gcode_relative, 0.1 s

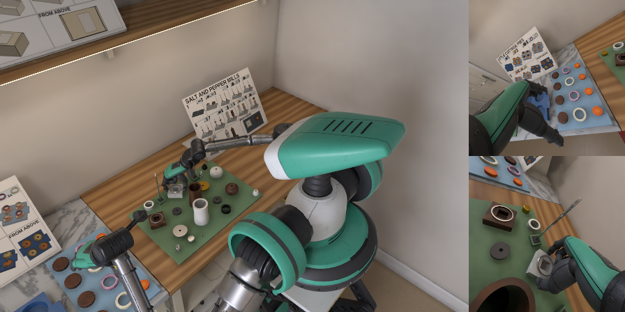R 600 63 34, -1 -1 -100, 73 68 -1, 34, tips 15 14 124, 15 81 125, 6 44 67, -9 40 59, -21 39 54. L 342 480 239, 0 0 -100, -96 -26 0, 96, tips 15 12 123, 21 -106 124, 4 -106 125, -13 -107 122, -28 -104 102. Base. Camera -231 600 1037, 52 -55 -65, -73 -69 0

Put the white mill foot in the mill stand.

T1 G91 G1 X0.2 Y0.3 Z6.6 A0.0 B0.0 C0.0 S18.6
